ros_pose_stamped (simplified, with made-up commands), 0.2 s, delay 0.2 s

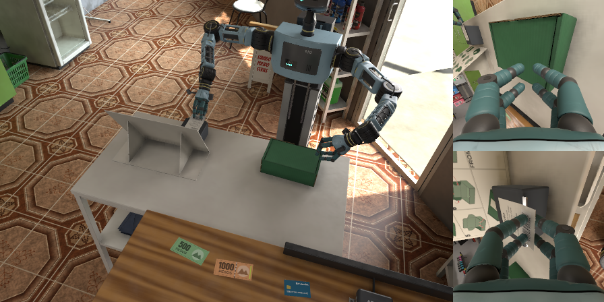R 514 -373 933, 70 12 -71, -70 -11 -71, 2, tips 18 -8 132, 19 10 132, -19 10 131, -19 -9 132. L 567 260 995, 6 -67 -74, -6 74 -67, 11, tips 19 14 131, 19 -14 131, -19 -14 131, -19 14 131. Base. Camera 1732 355 2022, -66 -31 -68, -44 90 2
right_pose: {position: {x: 0.5135, y: -0.3734, z: 0.9333}, orientation: {x: -0.703, y: 0.600, z: -0.246, w: 0.293}}
right_gripper: {position: 0.0022}
right_thumb: {thumb_x: 0.0185, thumb_y: -0.0084, thumb_z: 0.1318}
right_index: {index_x: 0.0186, index_y: 0.0100, index_z: 0.1316}
right_middle: {middle_x: -0.0186, middle_y: 0.0102, middle_z: 0.1315}
right_ring: {ring_x: -0.0186, ring_y: -0.0089, ring_z: 0.1320}
left_pose: {position: {x: 0.5667, y: 0.2600, z: 0.9951}, orientation: {x: -0.041, y: 0.933, z: -0.357, w: 0.018}}
left_gripper: {position: 0.0115}
left_thumb: {thumb_x: 0.0189, thumb_y: 0.0137, thumb_z: 0.1311}
left_index: {index_x: 0.0186, index_y: -0.0139, index_z: 0.1307}
left_middle: {middle_x: -0.0186, middle_y: -0.0137, middle_z: 0.1311}
left_ring: {ring_x: -0.0186, ring_y: 0.0142, ring_z: 0.1311}
base: {forward: 0.0000, left: 0.0000, turn_left: 0.000}

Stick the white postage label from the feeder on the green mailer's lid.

right_pose: {position: {x: 0.5142, y: -0.3735, z: 0.9323}, orientation: {x: -0.703, y: 0.600, z: -0.245, w: 0.292}}
right_gripper: {position: 0.0000}
right_thumb: {thumb_x: 0.0185, thumb_y: 0.0077, thumb_z: 0.1232}
right_index: {index_x: 0.0186, index_y: -0.0136, index_z: 0.1182}
right_middle: {middle_x: -0.0186, middle_y: -0.0123, middle_z: 0.1186}
right_ring: {ring_x: -0.0186, ring_y: 0.0172, ring_z: 0.1173}
left_pose: {position: {x: 0.5672, y: 0.2598, z: 0.9948}, orientation: {x: -0.041, y: 0.933, z: -0.358, w: 0.017}}
left_gripper: {position: 0.0120}
left_thumb: {thumb_x: 0.0189, thumb_y: 0.0145, thumb_z: 0.1310}
left_index: {index_x: 0.0186, index_y: -0.0143, index_z: 0.1308}
left_middle: {middle_x: -0.0186, middle_y: -0.0147, middle_z: 0.1312}
left_ring: {ring_x: -0.0186, ring_y: 0.0143, ring_z: 0.1307}
base: {forward: 0.0001, left: 0.0002, turn_left: 0.000}
